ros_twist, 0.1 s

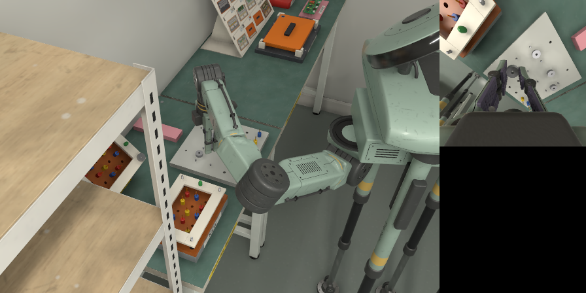R 615 -95 112, 0 0 -100, 47 -88 0, 22. Base. Camera 501 898 1094, 6 -71 -71, -100 -8 0

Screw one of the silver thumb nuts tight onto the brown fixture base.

twist: {linear: {x: 0.095, y: 0.204, z: 0.003}, angular: {x: -0.01, y: 0.00, z: 1.31}}
gripper: {position: 0.000}
cmd_vel: {linear: {x: 0.000, y: 0.000}, angular: {z: 0.00}}
